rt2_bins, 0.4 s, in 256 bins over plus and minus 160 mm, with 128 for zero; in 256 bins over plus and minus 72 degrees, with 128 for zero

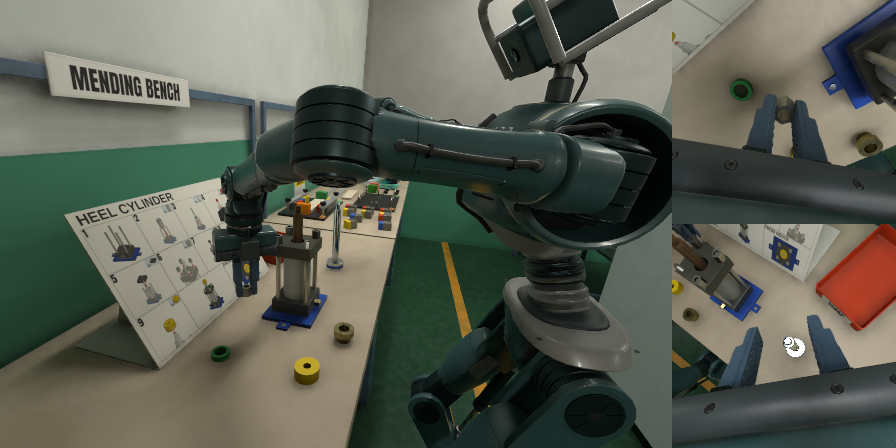R 459 -233 316, 45 45 -77, 71 -70 0, 46. L 547 161 111, 0 1 -100, -76 -66 -1, 17. Base. Camera 255 674 430, 22 -93 -30, -97 -24 5

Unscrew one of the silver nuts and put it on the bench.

0 128 128 128 128 128 128 149 133 134 94 128 128 100 255 128 128 128
